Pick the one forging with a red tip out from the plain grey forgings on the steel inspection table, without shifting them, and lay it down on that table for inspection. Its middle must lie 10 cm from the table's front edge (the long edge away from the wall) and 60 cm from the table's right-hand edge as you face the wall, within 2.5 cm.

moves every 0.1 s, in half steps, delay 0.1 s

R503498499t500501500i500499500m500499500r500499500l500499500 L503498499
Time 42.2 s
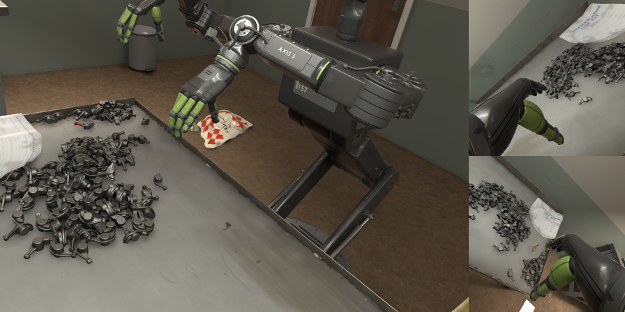C531 R446587542500600499423499436096t515488623i521606624m504606625r487607622l472604602e483586615 L493603450500600500577500564096t515512623i521394624m504394625r487393622l472396602e577567425

R496504494501492503500t500512501i500488501m500488500r500488500l500491505 L512498492
R485514488500480504500t500511501i500487501l500492504 L525496480
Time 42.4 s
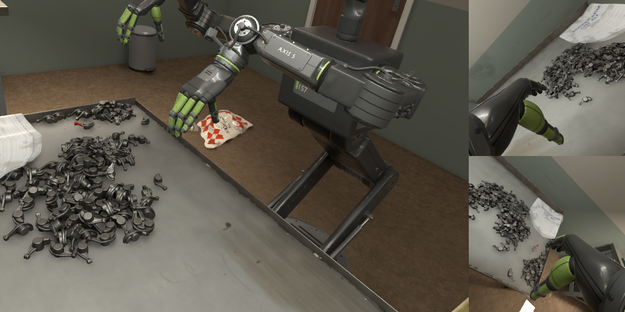C531 R446587541500600499423499436096t515489623i521604625m504606625r487606622l472603603e483586615 L493603450500600500577500564096t515512623i521394624m504394625r487393622l472396602e577567425

R473528481502470505500t500515501i500487501m500488500r500489500 L540494464
R463538475502462507500t500513500i500488500m500488500r500489500l501490504 L554492450
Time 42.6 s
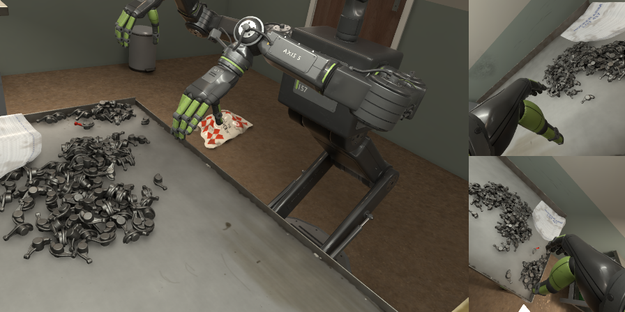C531 R443589540498600499430498429081t515498624i521594625m504596625r488596622l472596607e483586615 L496603447500600500577500564096t515512623i521394624m504394625r487393622l472396602e579568424

R455548467502458507500t500513500i500488500m500488500r500488500l500488502 L564492441
R450556463503458508500t500505500m500489500r500489500l500494501 L572492436
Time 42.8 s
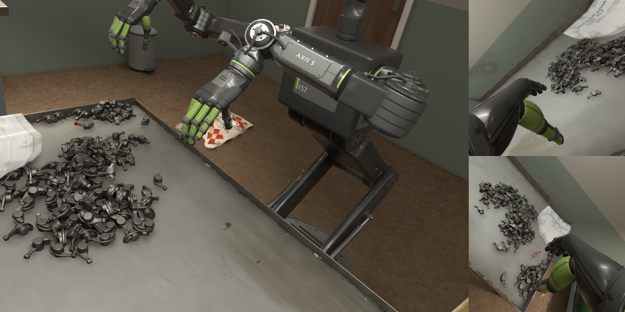C531 R438594537496600500442497419066t515506624i521587626m504589625r488590622l473591609e482588613 L502602441500600500577500564096t515512623i521394624m504394625r487393622l472396602e585568420

R447560464503458510500t500505500m500495500r500495500l500497500 L574490432e585504469
R449562465501458509500t500503500m500499500r500497500l500499500 L575490430e588502474
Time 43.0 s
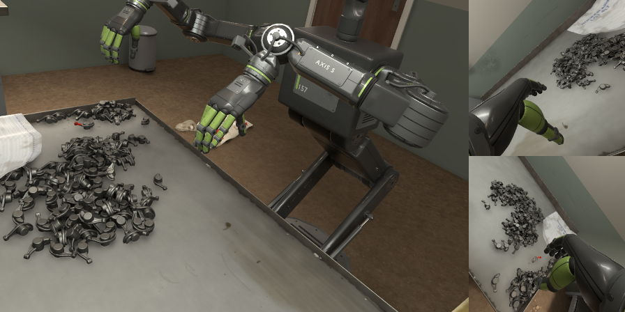C531 R432601532493600500456497410056t515510624i521581625m504582625r488583622l473585609e481591610 L510601434500600500577500564096t515512623i521394624m504394625r487393622l472396602e594570416

R450566468501458509500t501512499i500495499m500499499 L576490431
R454570469503458510500t500502500i500498500m500498500l500498500 L576490433
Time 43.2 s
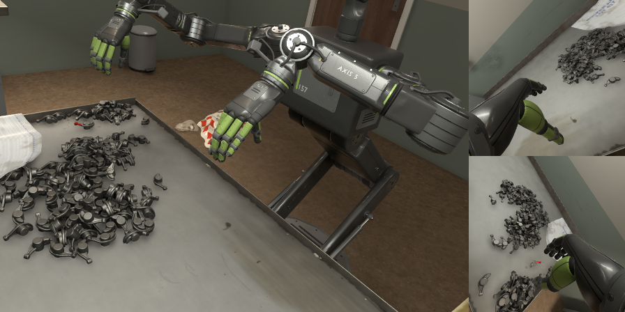C531 R426608528490600499471497404053t515513624i521581625m504582625r488582622l473584609e479594606 L518600426500600500577500564096t515512623i521394624m504394625r487393622l472396602e604570413

R457572472503458510500t500509499i500495499m500496499 L574492432
R459574473503458510500t499495500i500503500m500499500 L575492430
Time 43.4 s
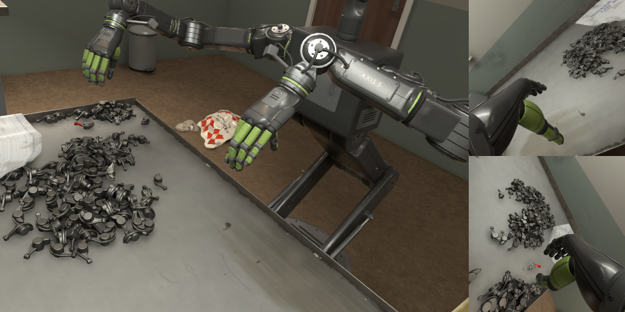C531 R421616525487599499486497401047t515517624i521578625m504581625r488581622l473583610e477596601 L526600419500600500577500564096t515512623i521394624m504394625r487393622l472396602e614572411

R466572478503458510500 L571490433
R476566484503458510500 L563492443
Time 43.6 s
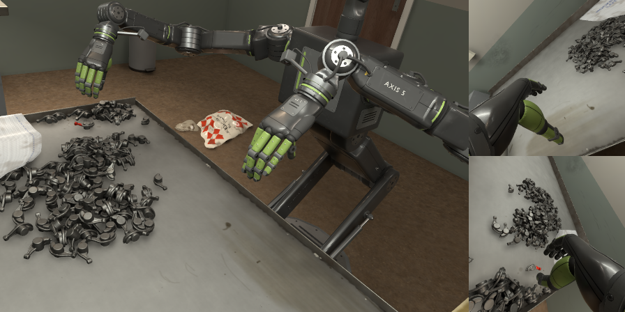C531 R416625522485599497502498400046t515518624i521578625m504579625r488581622l473583609e476599594 L534599412500600500577500564096t515512623i521394624m504394625r487393622l472396602e623573411

R485554490503462510500 L550494455
R491538494502470507500 L537494467
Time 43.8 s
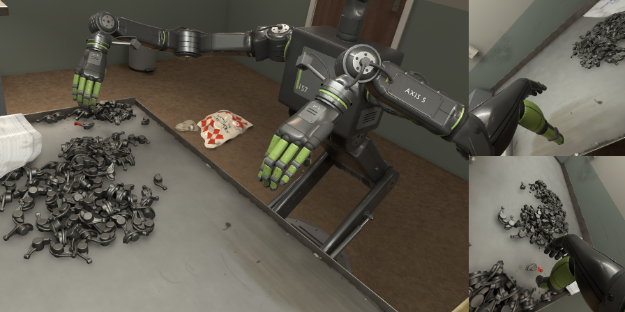C531 R414632520482598496518499402051t515514624i521580625m504580625r488581622l473583609e475601588 L540598406499600500577500564096t515512623i521394624m504394625r487393622l472396602e631575411

R494522498500480504500 L523496481
hold
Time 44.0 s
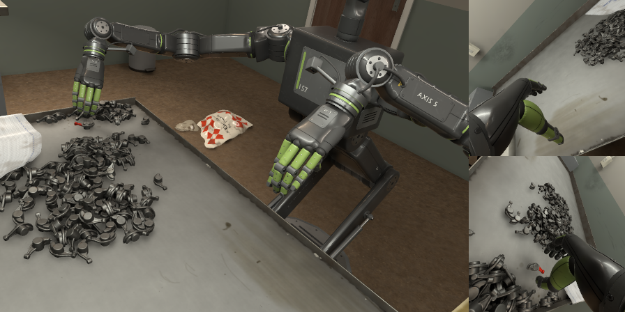C531 R413636520481598494528500404052t514513624i521580625m504580625r488581622l473583609e474602584 L543598402499600500577500564096t515512623i521394624m504394625r487393622l472396602e634576411

hold
hold
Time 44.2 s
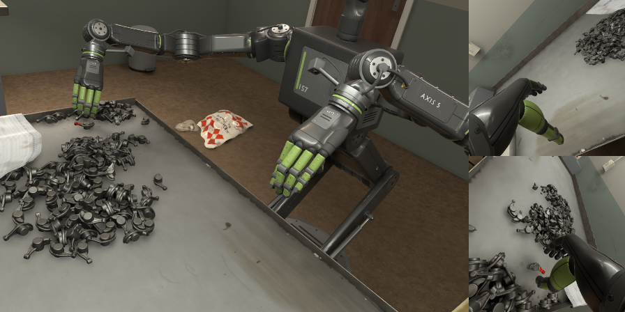C531 R413637519480598494530500405052t514513624i521580625m504580625r488581622l473583609e474602583 L544598402500600500577500564096t515512623i521394624m504394625r487393622l472396602e636576412

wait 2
R503496503 L504496501
R503494503
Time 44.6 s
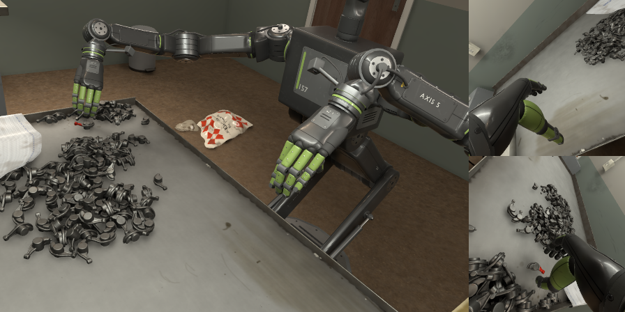C531 R413636519480598494530500404052t514513624i521580625m504580625r488581622l473583609e474602583 L544598402500600500577500564096t515512623i521394624m504394625r487393622l472396602e635576412

L504496501
hold
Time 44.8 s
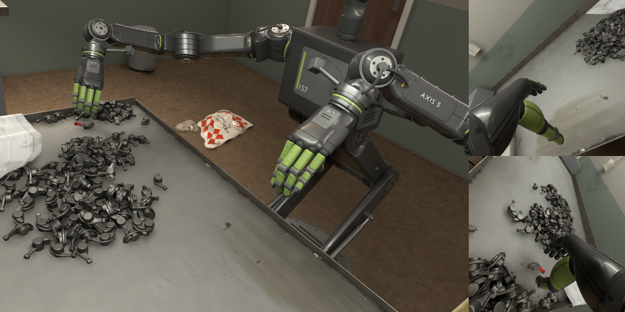C531 R413636520480598494530500404052t514513624i521580625m504580625r488581622l473583609e474602583 L544598402500600500577500564096t515512623i521394624m504394625r487393622l472396602e636576412

hold
R496518494t501505500i500495500m500496500r500495500l500496500
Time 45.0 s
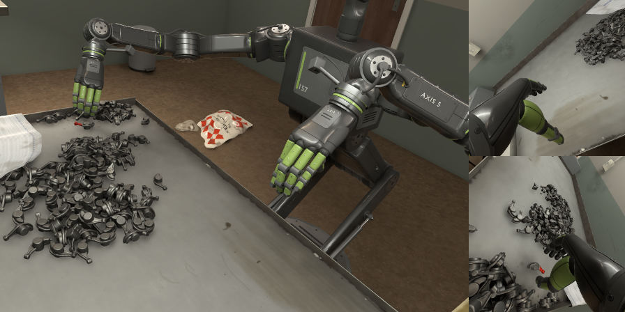C531 R413636520480598494529500404052t514513624i521580625m504580625r488581622l473583609e474602583 L544598402500600500577500564096t515512623i521394624m504394625r487393622l472396602e636576412

R492538488
R495546491m500496500r500495500l500496500
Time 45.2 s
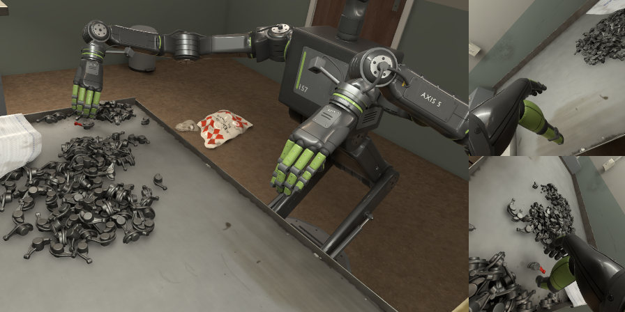C531 R412639519480598494529500404048t515515624i521578625m504578625r488579622l473581609e474602582 L544597402500600500577500564096t515512623i521394624m504394625r487393622l472396602e636576412

R499542497502498501500t500504500i500496500m500496500r500495500l500496500
R500532500t500503500i500496500m500496500l500496500
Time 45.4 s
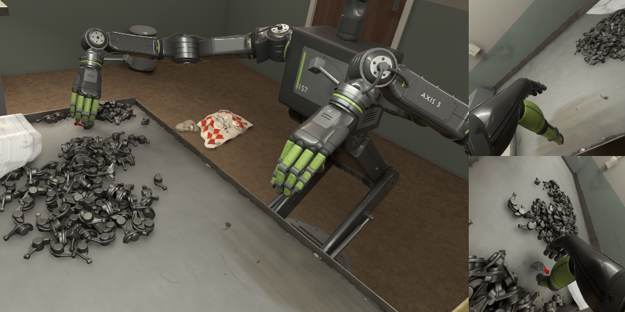C531 R411644518480598494530500404043t515518624i521576625m504576625r488576622l473579609e474604580 L544598402500600500577500564096t515512623i521394624m504394625r487393622l472396602e636576412

R502518501t500499500i500501500m500501500l500496500
R502508501t500504500i500498500m500499500
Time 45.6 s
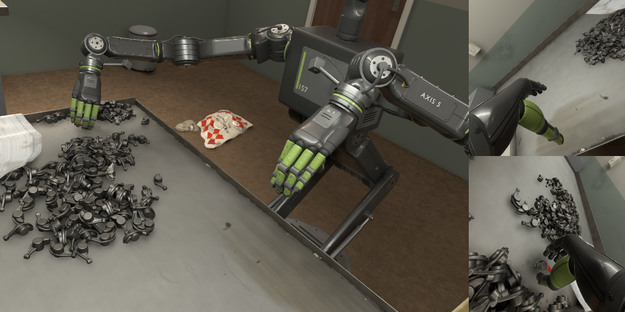C531 R411647518480598494530500405038t515520624i521573625m504573625r488573622l473576609e474605579 L544598402500600500577500564096t515512623i521394624m504394625r487393622l472396602e636576412

Rt500502500
R502498501t500506500i500497500
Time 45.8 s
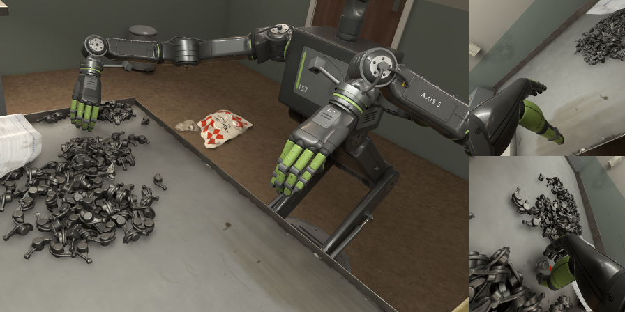C531 R411648518480598494530500405038t515520624i521574625m504574625r488573622l473575609e475606579 L544598402500600500577500564096t515512623i521394624m504394625r487393622l472396602e636576412

Rt501511498i500494499m500496499
Rt500502500i500499500m500500501
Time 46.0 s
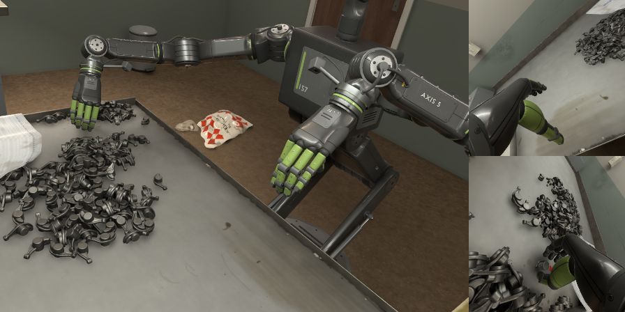C531 R411648518480598494530500405034t515523624i521572625m504573625r488573622l473574609e475606579 L544598402500600500577500564096t515512623i521394624m504394625r487393622l472396602e636576412

R502500501t500497501i500501501m500500501
R502502501t499493501i500503501m500501501
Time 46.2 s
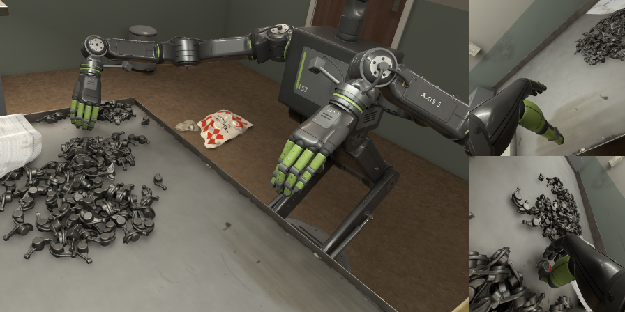C531 R411648518480598494530501405028t516527623i521569625m504572625r488573622l473574609e475606579 L544598402500600500577500564096t515512623i521394624m504394625r487393622l472396602e636576412

R502502501
R502502501
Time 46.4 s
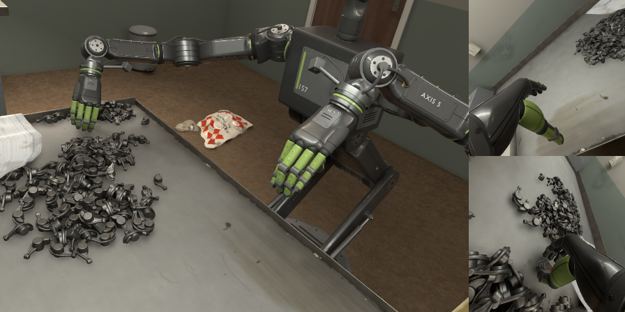C531 R411649518480598494530501405034t515523624i521572626m504572626r488573622l473574609e475606579 L544598402500600500577500564096t515512623i521394624m504394625r487393622l472396602e636576412

R502502501
R502498501
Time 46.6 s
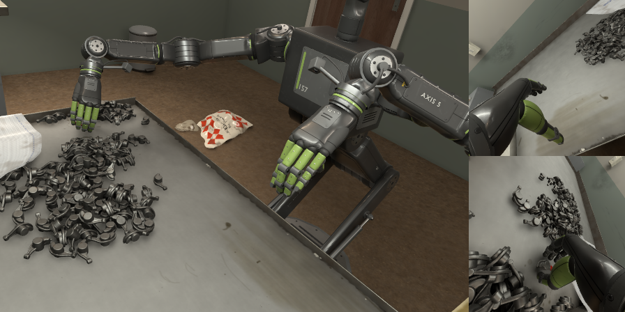C531 R411649518480598494530500405035t515521624i521571625m504572626r488573622l473574609e475606579 L544598402500600500577500564096t515512623i521394624m504394625r487393622l472396602e636576412

hold
Ri500501500
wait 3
R501496503
R501494503t500505500i500496500m500495500r500495500l500496500
R502494501
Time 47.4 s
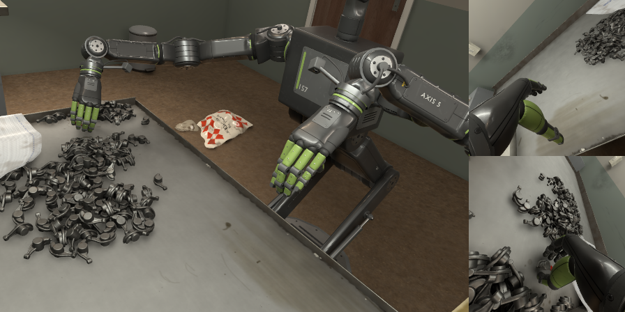C531 R411649518480598494530501405036t515521624i521572625m504572626r488573622l473574609e475606579 L544598402500600500577500564096t515512623i521394624m504394625r487393622l472396602e636576412

Ri500495500m500495500r500495500l500495500
Rt500504500i500495500m500494500r500495500l500495500
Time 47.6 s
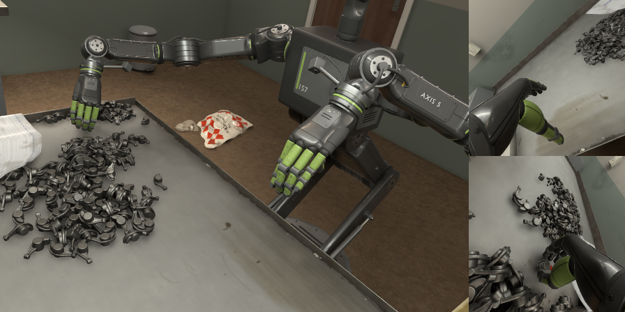C531 R411649518480598494530500405029t515525624i521569625m504569626r488569622l472572609e475606579 L544598402500600500577500564096t515512623i521394624m504394625r487393622l472396602e636576412

Rt500503500i500495500m500495500r500495500l500495500
Rt500503500i500495500m500494500r500495500l500495500
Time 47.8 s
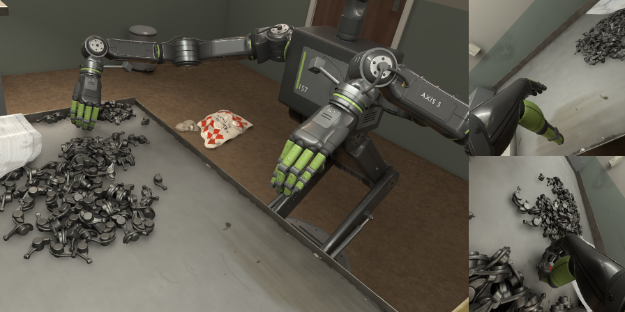C531 R411649518480598494530501405025t515526624i521567625m504566626r488567622l472569609e475606579 L544598402500600500577500564096t515512623i521394624m504394625r487393622l472396602e636576412

Rt500504500i500495500m500494500r500495500l500494500
Rt500504500i500495500m500497500r500495500l500494500
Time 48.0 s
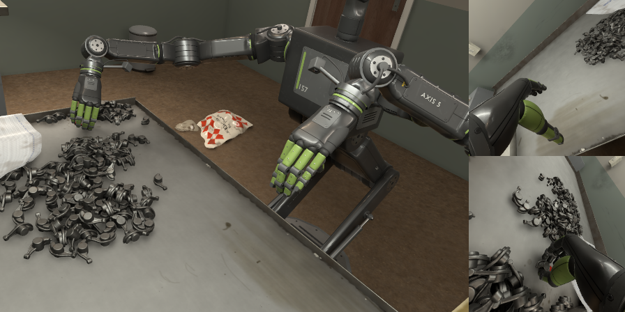C531 R411649518480598494530501405020t515528624i521563625m504563626r488563622l472566609e475606579 L544598402500600500577500564096t515512623i521394624m504394625r487393622l472396602e636576412

Rt500499500i500495500m500500499r500495500l500494500
Rr500494500l500494500
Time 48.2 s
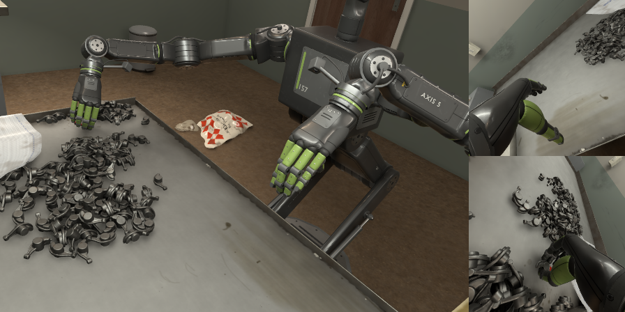C531 R411649518480598494530500405017t515529625i521561626m504561626r488561622l472562609e475606579 L544598402500600500577500564096t515512623i521394624m504394625r487393622l472396602e636576412

Rt500508498i500497499m500495498
Rt501516496i500496498m500494499
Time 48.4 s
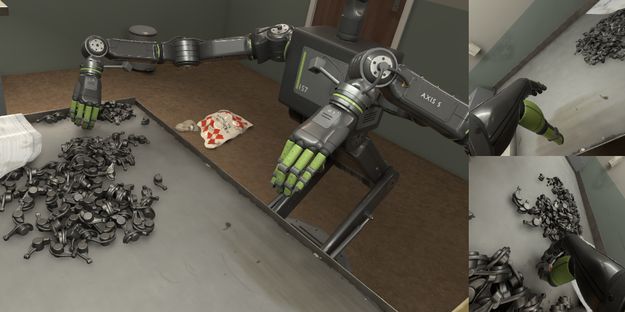C531 R411649518480598494530500405018t515527625i521559626m504562625r488557622l472558610e475606579 L544598402500600500577500564096t515512623i521394624m504394625r487393622l472396602e636576412

R502496501t501513497i500497498m500495499
R502486501t501513496i500496498
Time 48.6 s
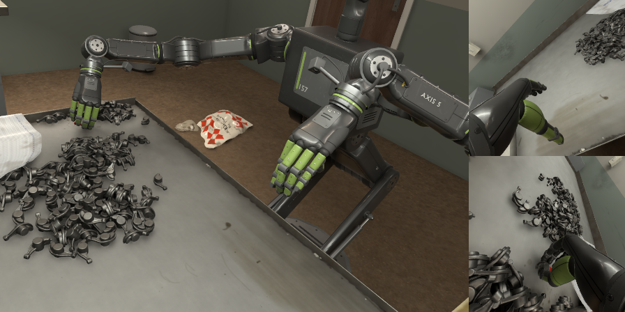C531 R411649518480598494530501405016t515529624i521559625m504561626r488555622l472556609e475606579 L544598402500600500577500564096t515512623i521394624m504394625r487393622l472396602e636576412

R503472499t501512497i499494498m501494498
R509452493
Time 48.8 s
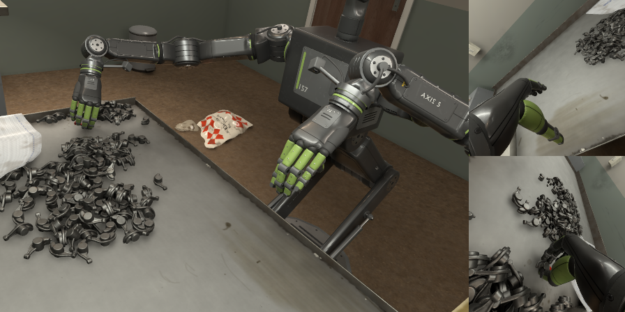C531 R411648518480598494530501405015t516531624i521560625m504561626r488555622l472556609e475606579 L544598402500600500577500564096t515512623i521394624m504394625r487393622l472396602e636576412

R518440488t500511497m500493497
R514456491t500513496i500493498
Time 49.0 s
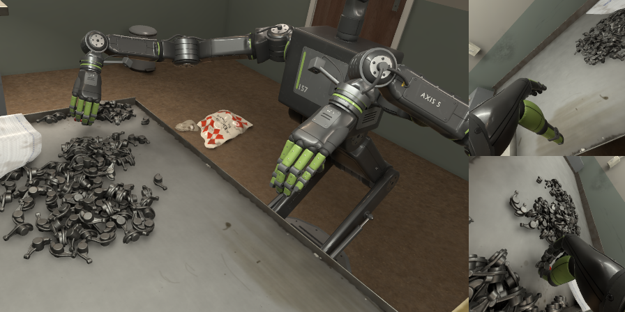C531 R412643517480598494530501405015t516531624i521560625m504561626r488555622l472556609e474605580 L544598402500600500577500564096t515512623i521394624m504394625r487393622l472396602e636576412

R507482498t500515496i500492498m500492497
Rt500516495i500491497m501492497
